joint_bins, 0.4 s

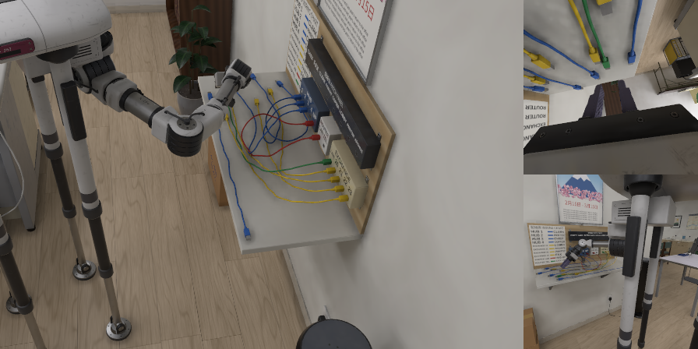R joints 79 84 -93 117 111 -51 -39, 707 -2 877, 26 66 -70, -93 38 1, 27. Torso joints 599. Base. Camera -211 -1331 1988, 47 55 -69, 81 -58 8

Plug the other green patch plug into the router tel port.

125 125 121 126 123 133 126 62 128 128 128 128
